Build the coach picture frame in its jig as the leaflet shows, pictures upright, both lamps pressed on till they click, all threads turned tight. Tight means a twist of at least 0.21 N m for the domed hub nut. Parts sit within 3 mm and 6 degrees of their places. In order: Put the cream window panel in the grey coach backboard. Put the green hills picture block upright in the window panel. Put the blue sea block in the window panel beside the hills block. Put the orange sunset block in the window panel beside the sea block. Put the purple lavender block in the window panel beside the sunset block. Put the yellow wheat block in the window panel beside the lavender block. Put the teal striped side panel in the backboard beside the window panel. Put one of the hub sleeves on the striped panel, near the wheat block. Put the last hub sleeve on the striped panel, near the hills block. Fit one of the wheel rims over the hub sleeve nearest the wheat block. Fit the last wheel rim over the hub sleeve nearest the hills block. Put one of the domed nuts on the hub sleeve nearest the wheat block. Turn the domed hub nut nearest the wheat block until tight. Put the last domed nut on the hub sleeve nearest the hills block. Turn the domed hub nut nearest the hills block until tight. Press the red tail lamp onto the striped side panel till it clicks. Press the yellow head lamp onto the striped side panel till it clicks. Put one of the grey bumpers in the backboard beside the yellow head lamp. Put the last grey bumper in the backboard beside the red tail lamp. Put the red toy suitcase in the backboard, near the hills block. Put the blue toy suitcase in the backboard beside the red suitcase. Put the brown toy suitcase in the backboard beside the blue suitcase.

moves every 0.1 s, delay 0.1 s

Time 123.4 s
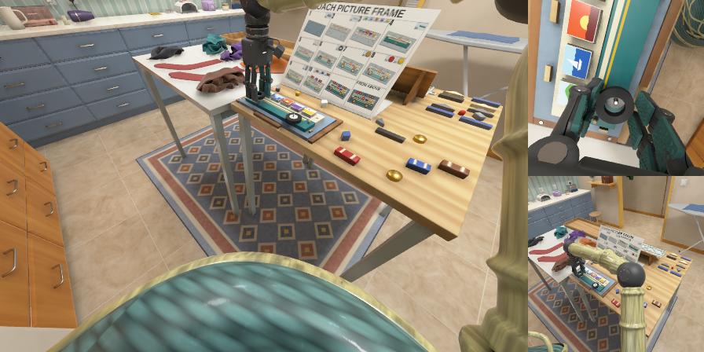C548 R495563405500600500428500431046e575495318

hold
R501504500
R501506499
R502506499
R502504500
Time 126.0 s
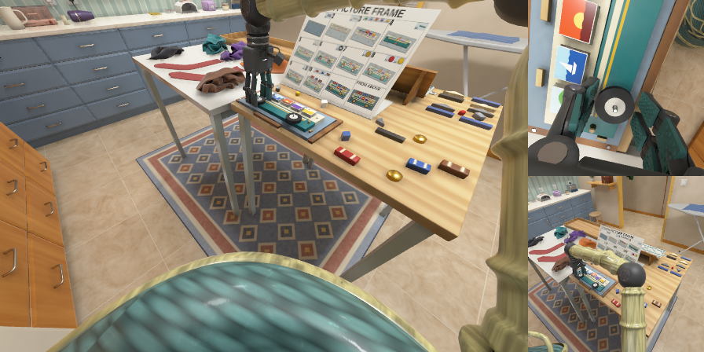C548 R495566404500600500428500431054e575495318

R506482494500496500500e508488488
R513482487500491500487
R523489476500485500500
R530496465499480500500
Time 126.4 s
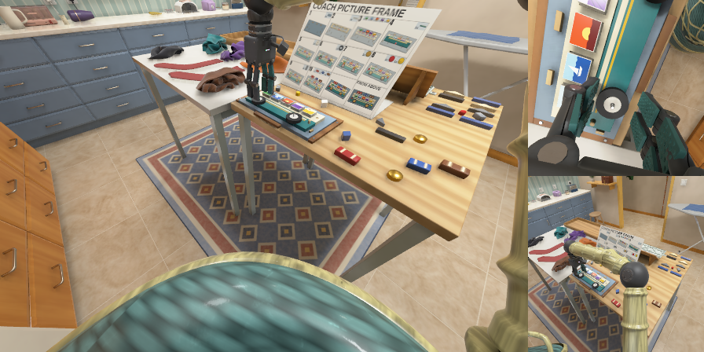C548 R499559400500600500434500425047e582491313

R536500459499478500500e552489470
R539501457499477500500e555493468
R539501455499476500500e554495466
R539501455499476500500e553497465
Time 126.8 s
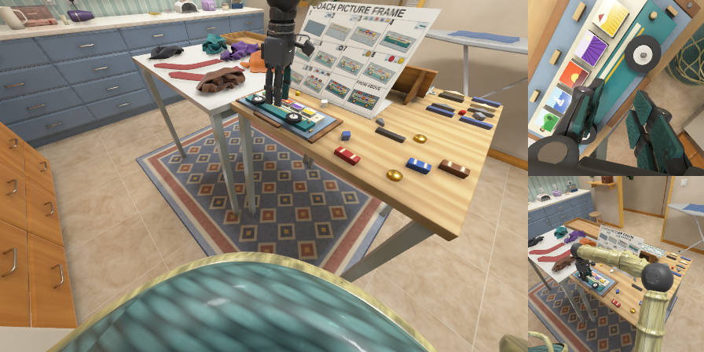C548 R514558382500600501462501407041e605490302

R540501455499476500500e552501464
R540502455499476500500e550504462
R539502455499476500500e548507461
R539501455499476499500e547509460
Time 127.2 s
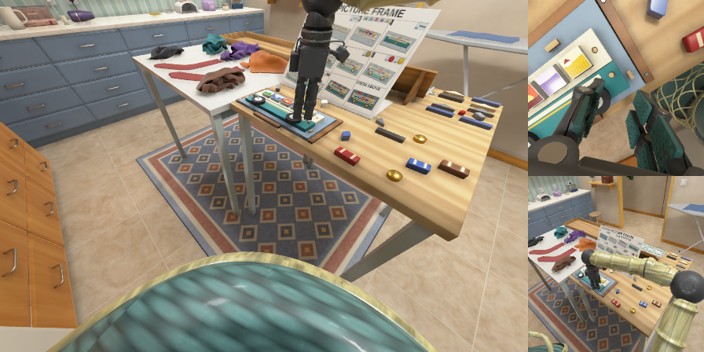C548 R531559363500600501497501400041e628493288

R539501455499476499500e545511459
R539501455499477500500e544514457
R540501455498476500500e542517456
R540502456498476500500e540519455
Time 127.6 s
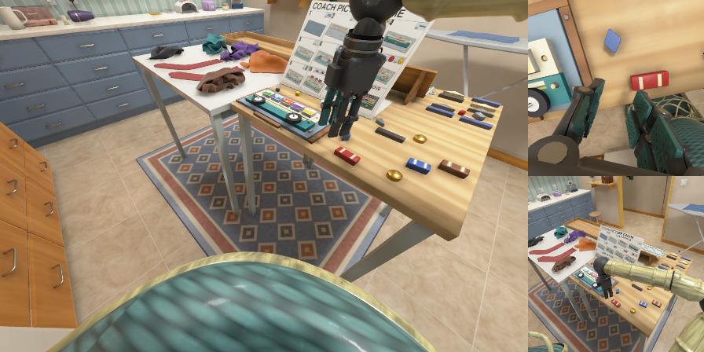C548 R548558343500600501532501405041e648501271

R538502457499477499500e537520454
R536501458499478499500e533521454
R532501464499481500500
R527502470499484500500
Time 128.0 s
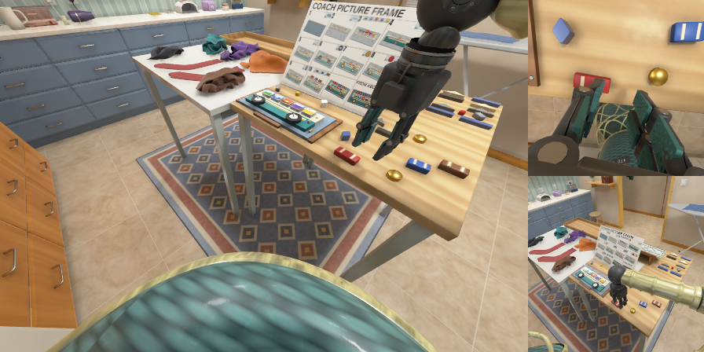C548 R565558323500600501564501423041e663511253

R520502477499487499500
R514502484499490499500
R508503493
R503504499
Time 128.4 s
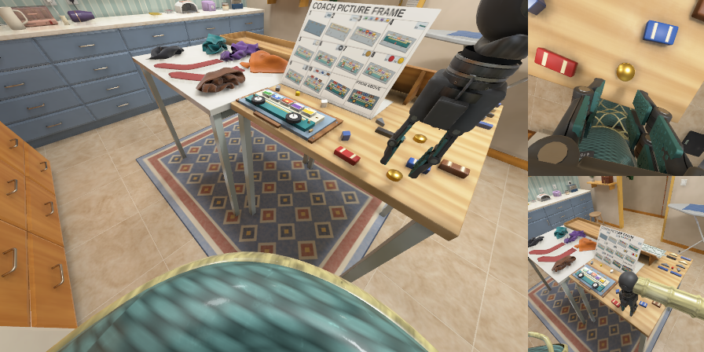C548 R572559315500600501574501433041e668516245

R500504501499500500500
hold
hold
hold
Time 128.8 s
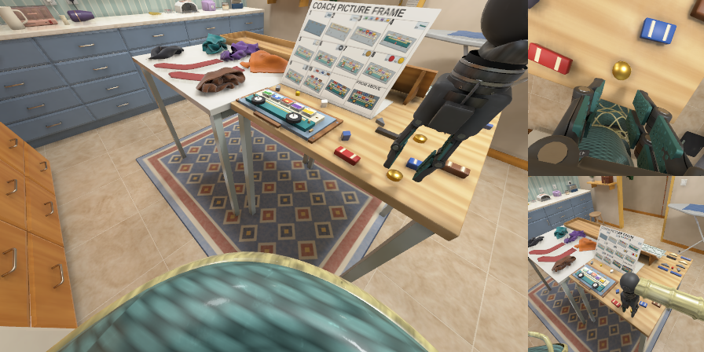C548 R572559315500600500574500433041e668516245

R504504507
R509508512
R513514516e504508501
R513519517e506511501
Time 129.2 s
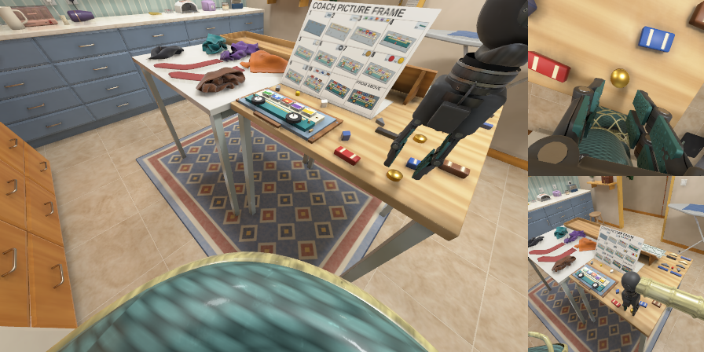C548 R576562319500600500574500433041e669519246

R510523512
R504524505
R501519501
R500514501500500500460
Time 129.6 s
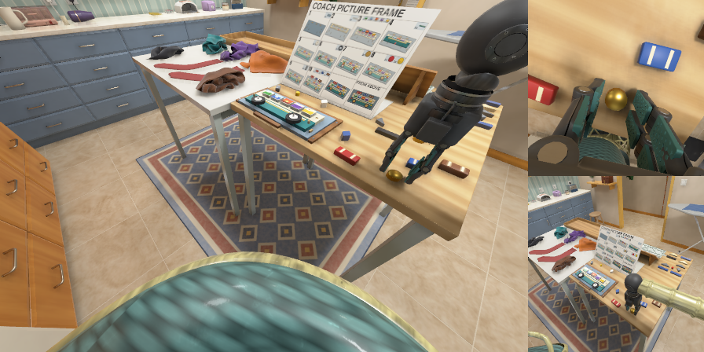C548 R578572322500600500574500433041e671523247

R500508501500500500460
R500503501500500500460
hold
hold
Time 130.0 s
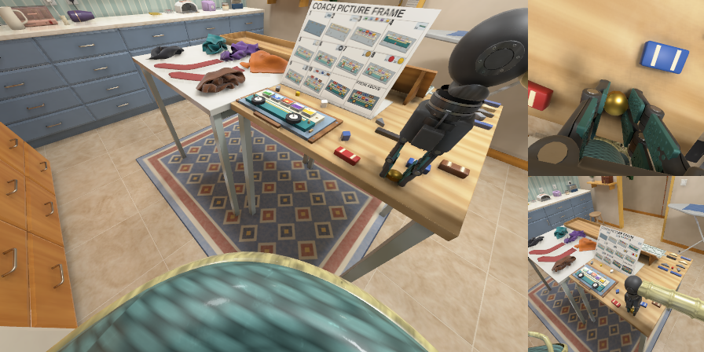C548 R578573322500600500574500433028e671523247

hold
R500493501
R500484501
R500475501500497500500e497491495
R497471504500493500500
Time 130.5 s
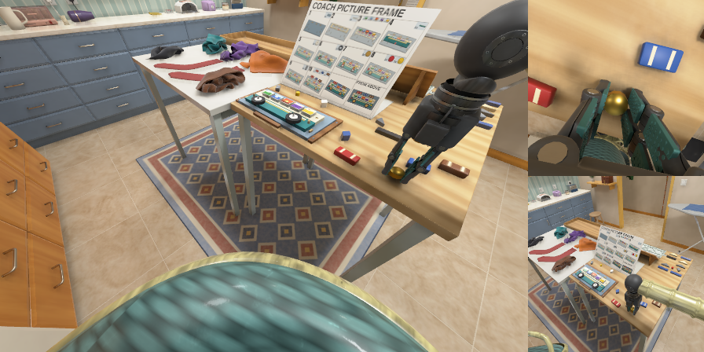C548 R578568322500600500575500433028e670521247

R486474515499487500500
R473480528499482500500
R462490539500479500500e474482547
R458498543501478500500e471487553
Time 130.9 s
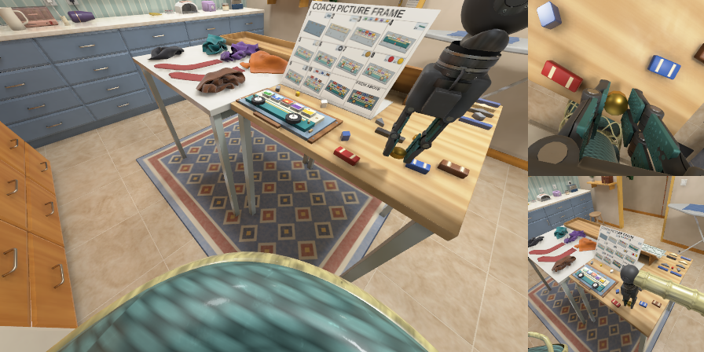C548 R568557332500600500589500455028e662515261

R456502545500478500500e468489554
R454502546500477500500e466492553
R454502546501477501500e464495551
R455503546501478501500e463497548
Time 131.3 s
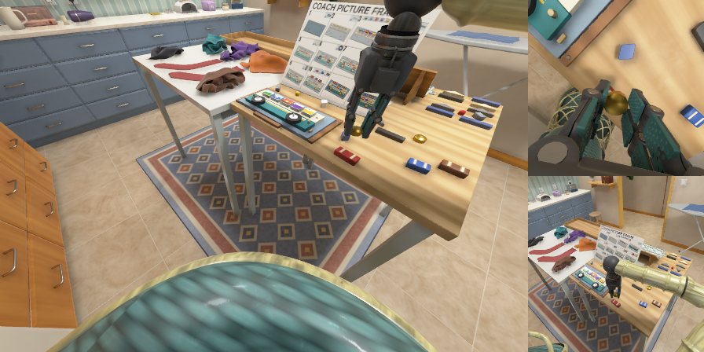C548 R551557348501600499599499483028e647513286

R456502545501478501500e461498545
R457503543501479500500e461499541
R462503538501481500500e464500535
R468504532501484501500e470500527
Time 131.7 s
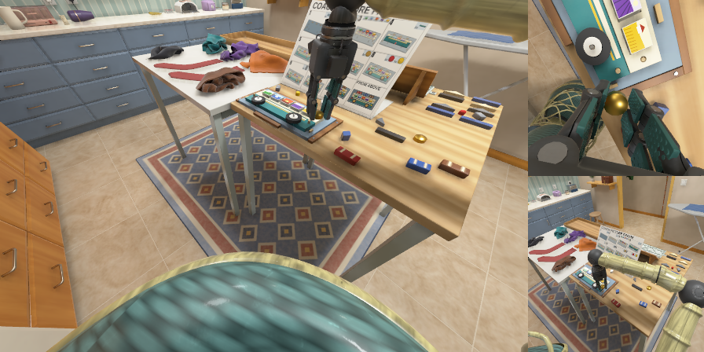C548 R530557368501600499598499518028e630515305

R478507524501490501500e479501518
R486510517501495500500
R493509509
R498507504
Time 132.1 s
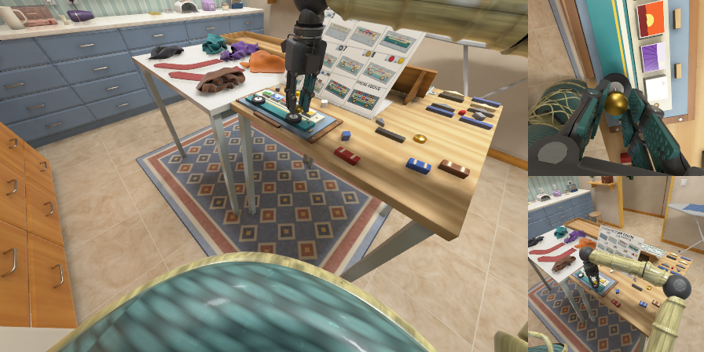C548 R523559375501600500596499528028e623516312

hold
hold
hold
R500503501
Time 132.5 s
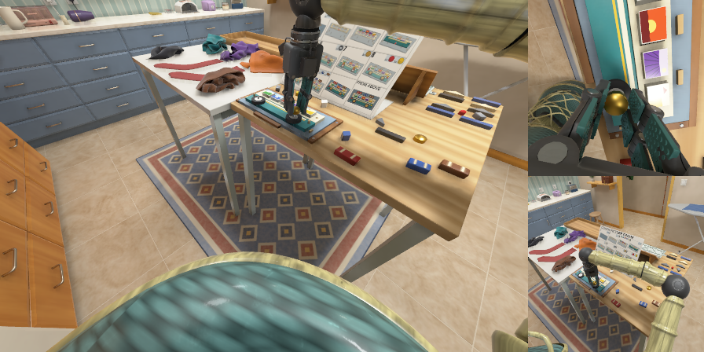C548 R523560375500600500596499528028e623517312

R499504501
R499505501
R500505501
R500505501
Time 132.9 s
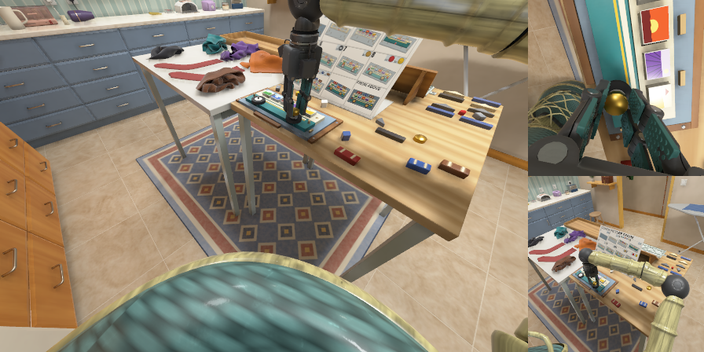C548 R522562375501600500596499528028e623517312

R500506501
R500506501
R500505501
hold
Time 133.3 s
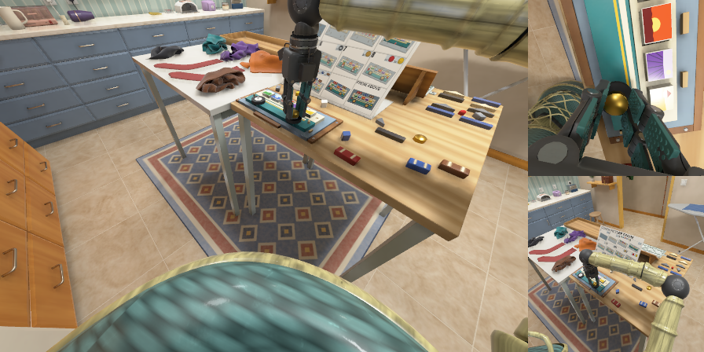C548 R522563375500600500596499528028e623518312

hold
R500503501500523500500e499488493
R500503501500545500500
R500503501500554500500e495473486
R500503501500555500500
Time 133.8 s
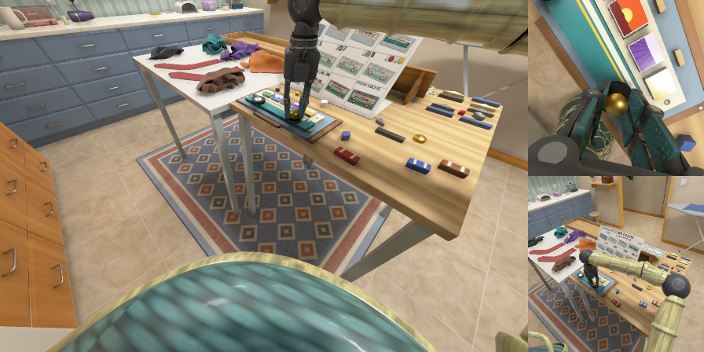C548 R523563375500600500597500475028e622512310

R500503501500555500500e492470484
R500503501500555500500
R500503501500555500500e489470482
R500503501500556499500
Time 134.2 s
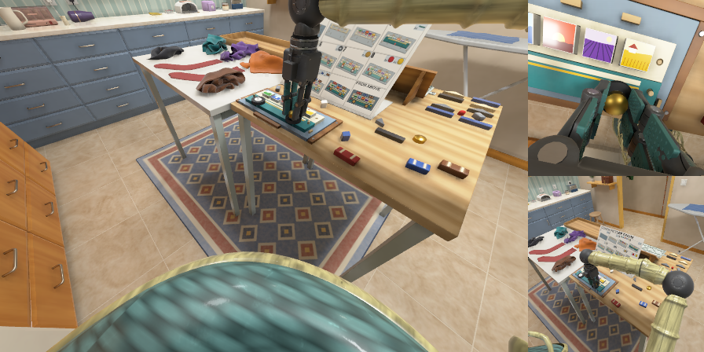C548 R523563375500600500548500412028e618501304

R500503501500557499500e484467481
R500503501500557499500
R500503502500557499500e480466479
R500503502500558499500
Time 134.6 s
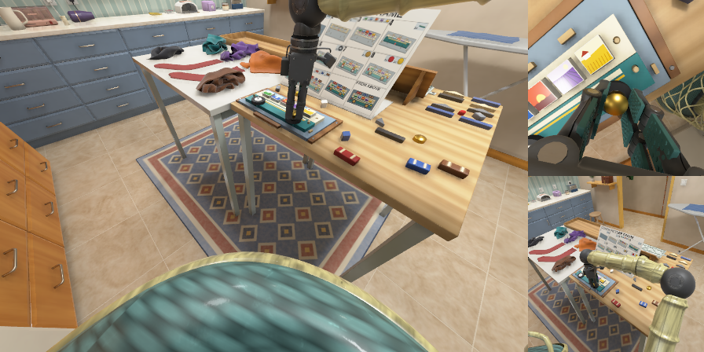C548 R523563375500600500456500410027e611489298

R500503502500557499500e475466477
R500503502500557499500
R500503502500557499500e469467476
R500503502500558499500
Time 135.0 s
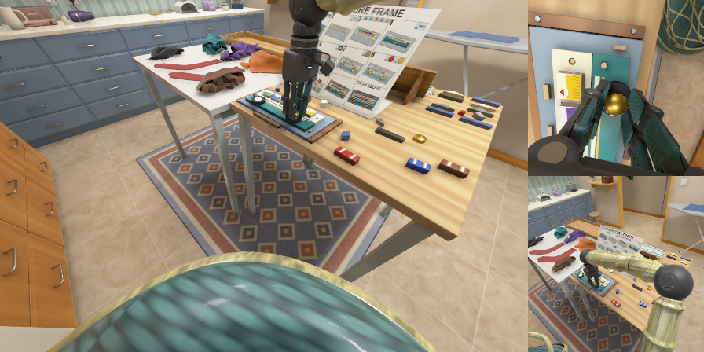C548 R523563375500600500407500464027e600477291

R500503502500557499500e463468475
R500503502500556499500
R500503502500540499500
R500503502500518499500
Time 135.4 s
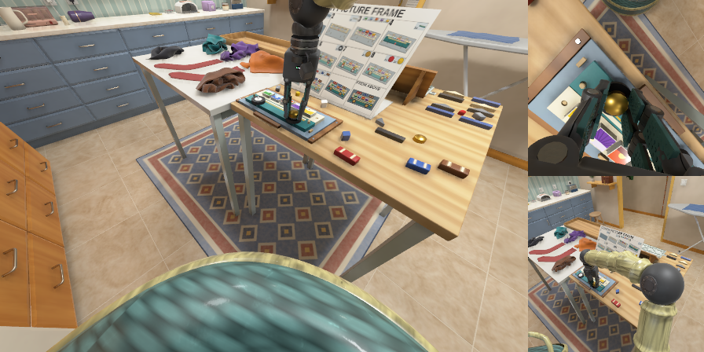C548 R523563375500600500408499538027e586467284

hold
hold
R501503502500499499510
Re501496494
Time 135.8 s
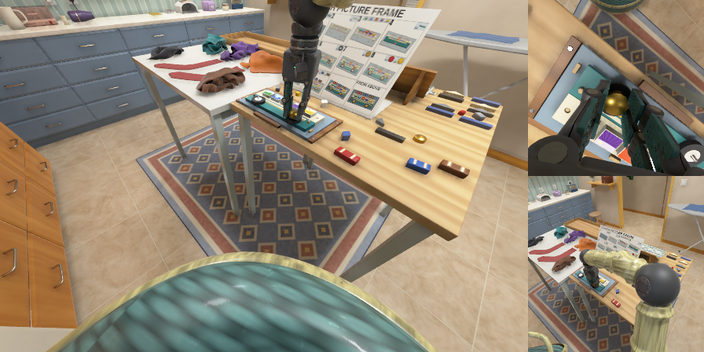C548 R522563375500600500409500542031e584467283

hold
hold
R499501500500493500500
R499502501500472500500
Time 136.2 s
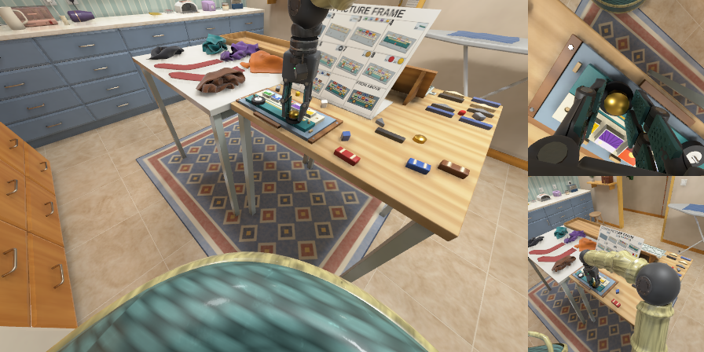C548 R522564375500600501407500538038e586467284

R501502501499452500500e532516507
R501502501499444500500
R500502502500443501500e535523511
R499501501500443501500
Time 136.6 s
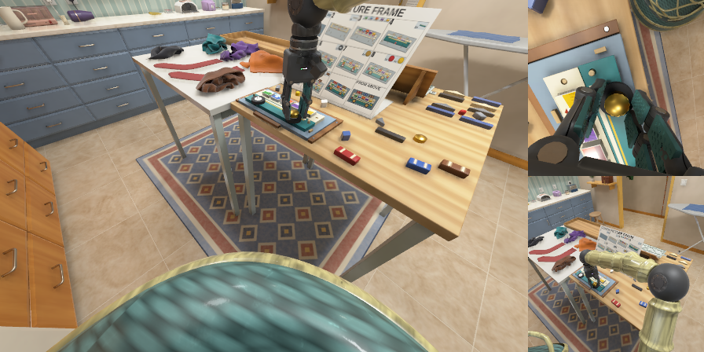C548 R522563375500600501407500462038e600477291

R501502501500443500500e529523512
R500502501500443500500
R500502501499443500500e523524512
R500502501499443500500
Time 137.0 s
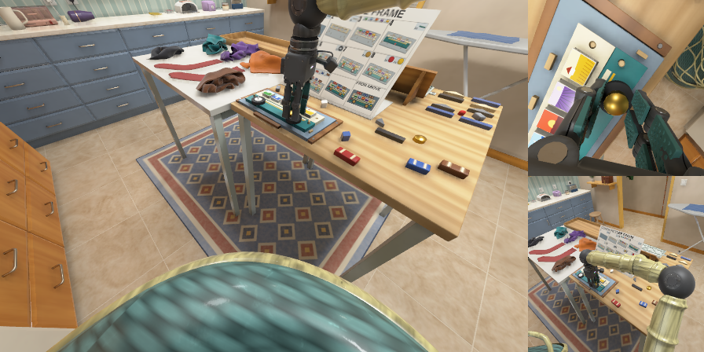C548 R522564375500600500468500405038e611490298

R500502501500443500500e518524510
R500502501500442500500
R500503501500443500500e514523510
R500502501500444500500
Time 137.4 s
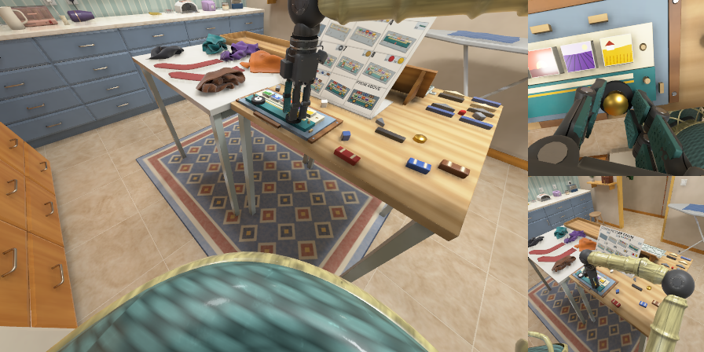C548 R522564375500600501550500414038e618502305

R500502501499445500500e511521509
R500502501499446500500
R500503502500446500500e508520509
R499501501500445500500
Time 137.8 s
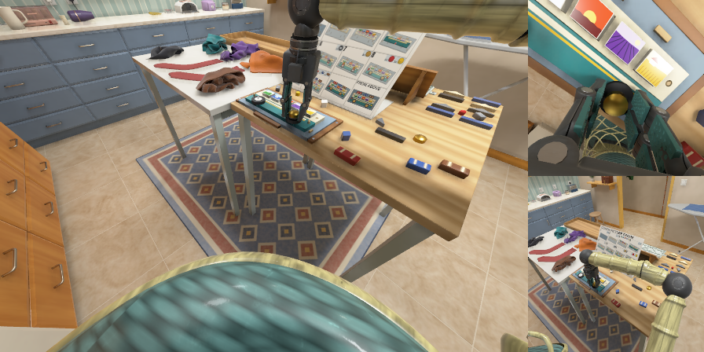C548 R523564375500600501599500487038e622513310

R500502501499445500500e505519508
R500502501499446500500
R500502501500448500462e504517507
R500501501500464500500
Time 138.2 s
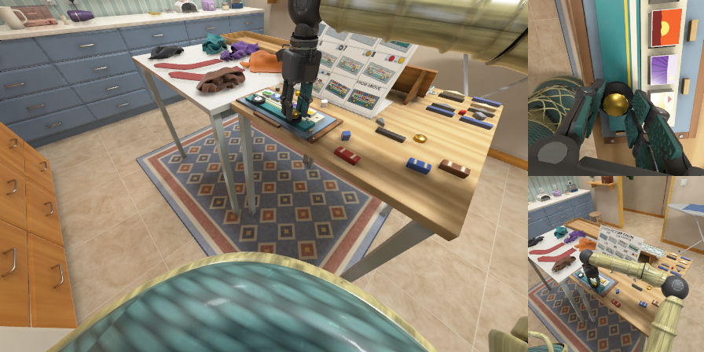C548 R522563375500600501580499560029e624522314

R500503501499485500500
hold
R500503501500502500500
R500503501500519500500
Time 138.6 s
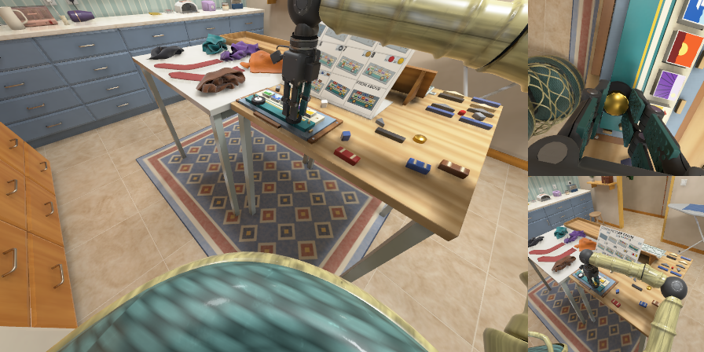C548 R523564375500600500576499565028e624524315

R500503501500540500500e498479490
R500503501500553500500
R500503501500556500500e495473486
R500503501500556500500
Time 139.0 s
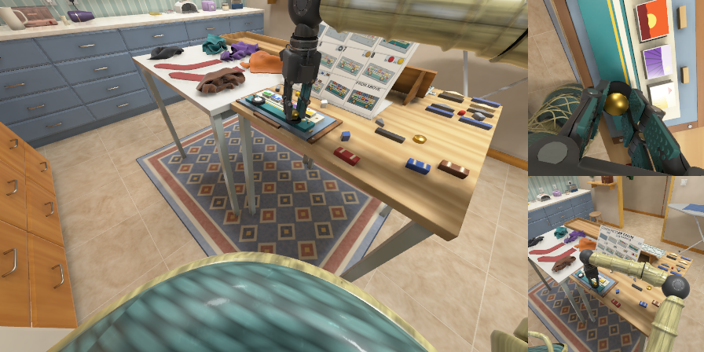C548 R523564375500600500600500501028e623516311

R500503501500555500500e493471485
R500503501500555500500
R500503502500555500500e490470484
R500503502500555499500e489470484
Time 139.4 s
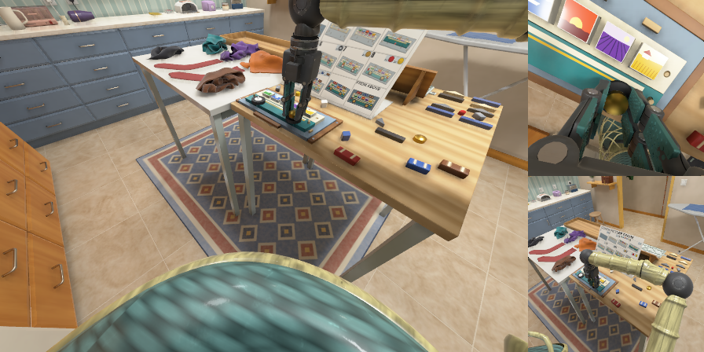C548 R522563375500600500561500421028e620505306

R500503502500555499500
R500503501500556500500e485467481
R500503501500557500500
R500503502500558499500e481467480
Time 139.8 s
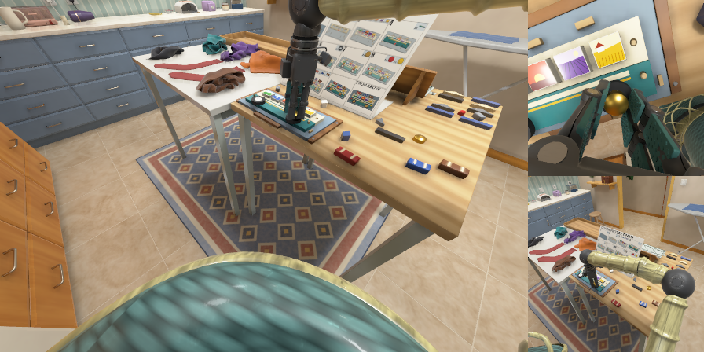C548 R522564375499600501482500402028e614493300

R500503502500558499500
R500502502500558500500e476466478
R500502501500558500500
R500502501500558500500e470466476
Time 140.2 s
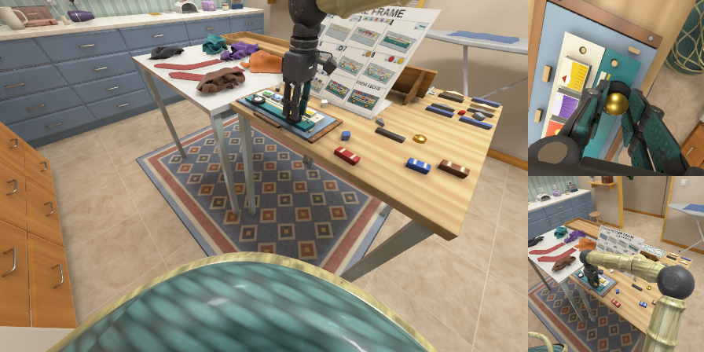C548 R522564375500600500413500450028e604481293

R500502501500558499500
R500502502500558500500e464468476
R500502502500558500500
R500502502500549500500e465474478
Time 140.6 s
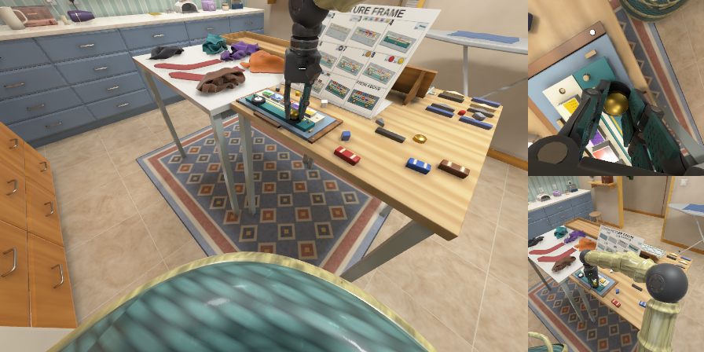C548 R522564375500600500403500523028e590470286

R500502502500527499500
hold
hold
R501502502500499500510
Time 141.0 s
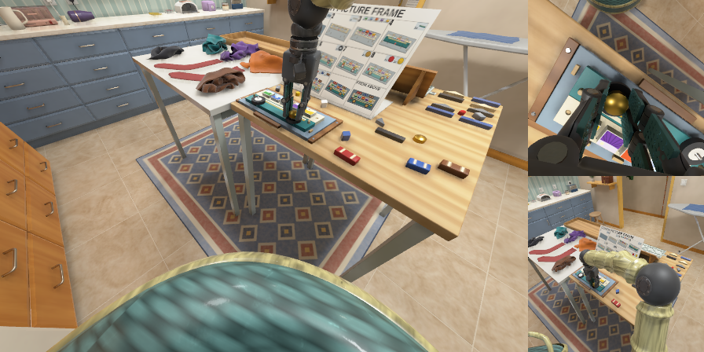C548 R522564375500600500411500546028e585467284

R501502502500499500509
R500502501
hold
R500501501500498500500
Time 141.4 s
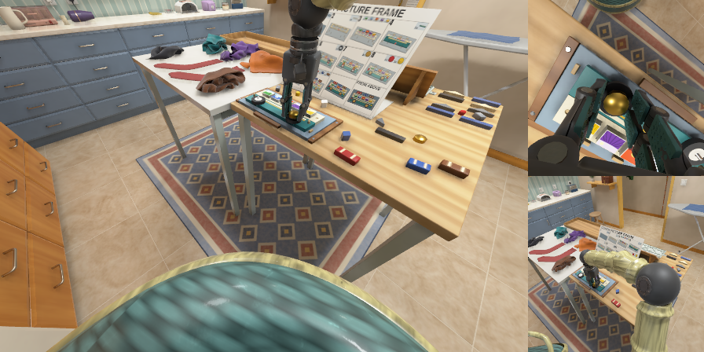C548 R522564375500600500411500545037e585467284

R501501501500481500500
R500502501499458500500e528513505
R500502501499445500500
R501502502500442500500e536522511
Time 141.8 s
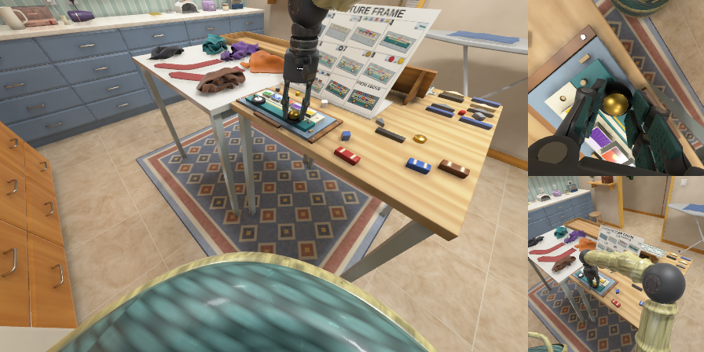C548 R522564375500600500401500484037e595473288

R500501501500442500500
R500502501500442500500e530523512
R500503501500442500500
R500502501499443500500e524524511
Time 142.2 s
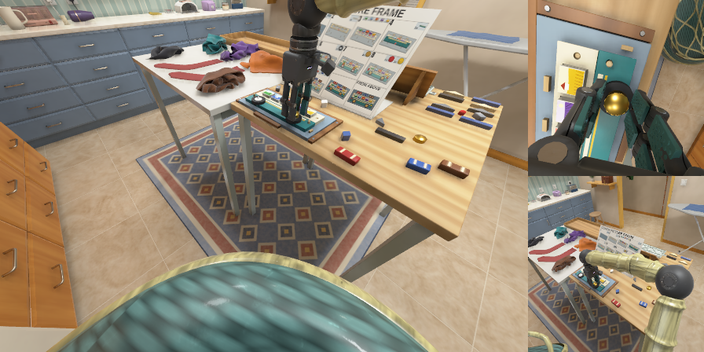C548 R523564375500600501448501415037e608485296

R500502501499443500500
R500502501499442501500e520524510
R500501501500443501500e518524510
R500502501500444500500
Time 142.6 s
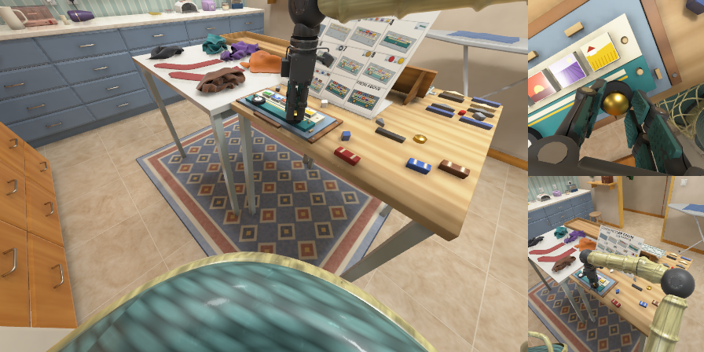C548 R522564375500600500520500402037e616498303

R500503501500445500500e512521509
R500502501500445500500
R500502501500445500500e510521509
R499502501500445500500
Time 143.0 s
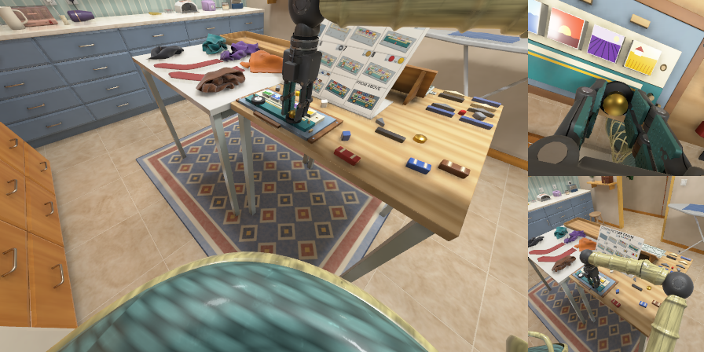C548 R522564375500600501590500457037e621509308

R500502501499445500500e507520509
R500502501499445500500
R500502501500445500500e505519508
R500502501500445500500
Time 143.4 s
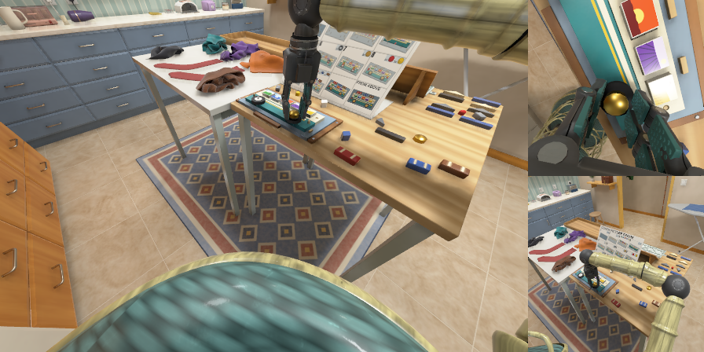C548 R523564375500600500593500537037e624519313

R501502501500454500463e503514506
R500502501500475500500
hold
hold
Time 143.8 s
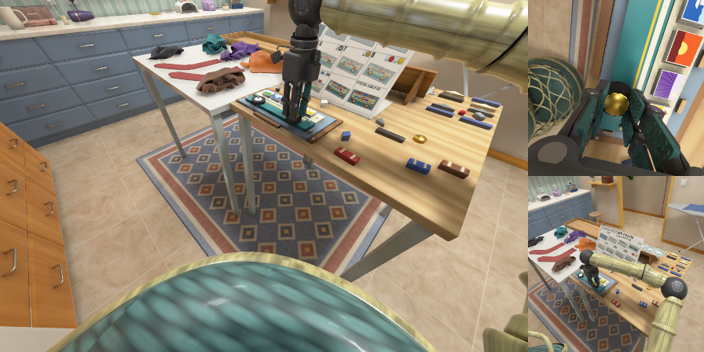C548 R523564375500600501576500565028e625525315

R500502501499508500500
R500502501499529500500e498483492
R500502501500548500500e496476489
R500502501500555500500
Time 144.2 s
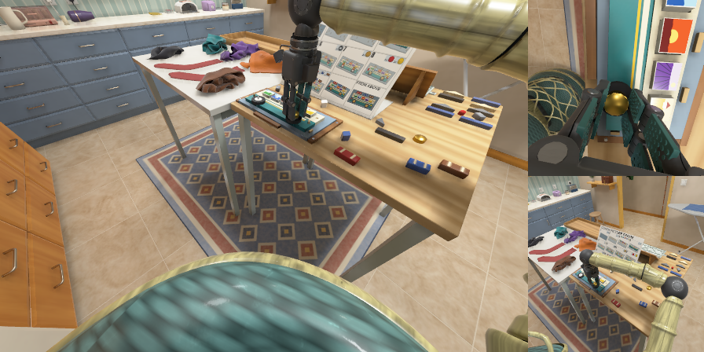C548 R523564375500600500598500521028e624520313

R500502501500555500500e495471486
R500502501500555500500
R500502501500555500500e492471485
R500502501500555499500
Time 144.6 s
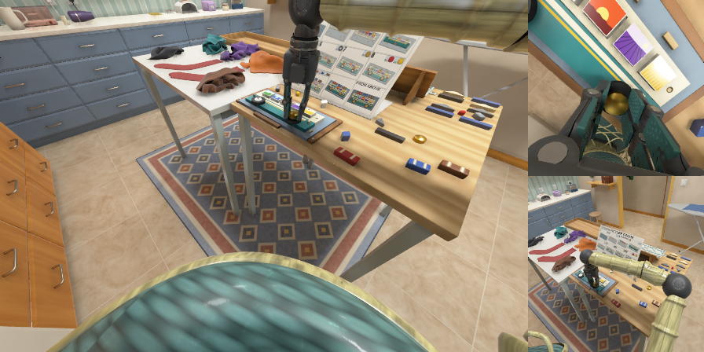C548 R523564375500600500582500443027e622510308

R500502501500555500500e490470484
R500502501500555500500
R500502501500555500500e487469483
R500502501500556499500
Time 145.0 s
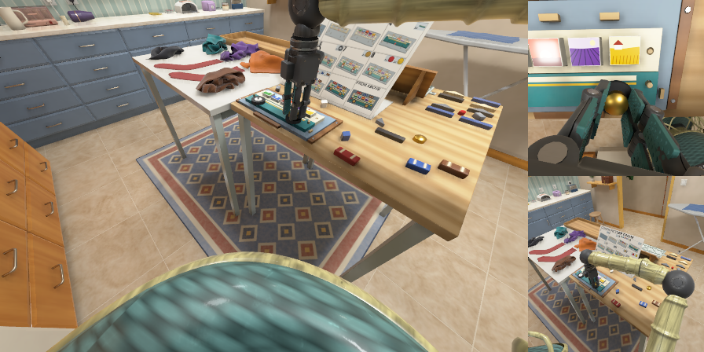C548 R522564375500600500514500401027e617499303

R500502501500557500500e482467481
R500502501500558500500
R500502501500558500500e477467479
R500502501500558499500
